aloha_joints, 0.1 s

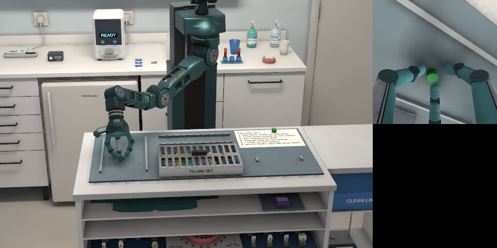R joints 57 64 52 29 -87 143, 468 -481 28, 2 6 -100, -98 21 0, 39, tips 0 -28 153, 23 14 152, -24 14 153. Torso joints 521. Base. Camera 2624 -856 1139, -87 26 -41, 29 96 0
[0.989, 1.123, 0.902, 0.510, -1.521, 2.492, 0.26, 0.000, -0.028, 0.153, 0.023, 0.014, 0.152, -0.024, 0.014, 0.153, 0.521, 0.000, 0.000, 0.000]

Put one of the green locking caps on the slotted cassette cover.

[0.963, 1.090, 0.980, 0.469, -1.537, 2.477, 0.26, 0.000, -0.028, 0.153, 0.024, 0.013, 0.152, -0.024, 0.014, 0.153, 0.521, 0.000, 0.000, 0.000]
